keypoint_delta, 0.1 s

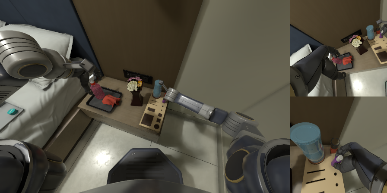R 161 666 461, -30 93 19, 76 12 64, 20, tips 15 30 124, 24 64 125, 7 66 125, -10 43 56, -22 42 51. L -213 330 296, 0 100 0, -9 0 -100, 64, tips 15 -7 125, 24 -87 126, 6 -87 126, -10 -40 66, -21 -39 59. Base. Head 0 54. Camera 760, 0 81 58, 100 0 0

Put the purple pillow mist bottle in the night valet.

R500501500515503509493499490t502520494i498489497m500491496r500500500l501499501 L500500500500500504500500495t500501500i500500500m500500500r500500499l500500500 B500500500
